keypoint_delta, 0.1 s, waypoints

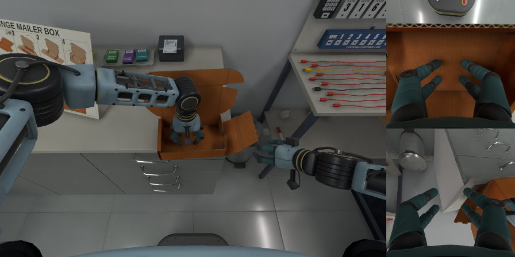R 233 550 287, -35 71 61, -94 -23 -27, 45, tips 18 -30 131, 19 31 131, -19 31 131, -19 -31 131. L -21 574 342, 0 100 0, -100 0 -6, 35, tips 19 26 131, 19 -25 131, -19 -25 131, -19 26 131. Base. Head 0 56. Camera 1486, 0 83 55, 100 0 0

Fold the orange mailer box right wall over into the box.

R476453555452533435457497433t500500501i500500500m500500500r500500500 L499508500496501499505501499t500499500i500496502m500498501r500502500 B500500500 E501500
